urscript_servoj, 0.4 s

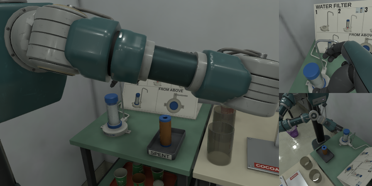R joints 63 53 -78 139 41 -48 98, 387 52 259, -16 69 -71, 98 21 -2, 69, tips 15 5 124, 24 89 126, 6 89 126, -10 40 66, -22 39 60. Torso joints 721. Camera -128 -504 499, 70 62 -37, 64 -76 -7
servoj([1.1061, 0.9309, -1.3670, 2.4232, 0.7221, -0.8369, 1.7107])
rq_move(73)
set_thumb([0.015, 0.005, 0.124])
set_index([0.024, 0.089, 0.126])
set_middle([0.006, 0.089, 0.126])
set_ring([-0.010, 0.040, 0.066])
set_little([-0.022, 0.039, 0.060])
set_torso([0.721])

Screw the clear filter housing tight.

halt
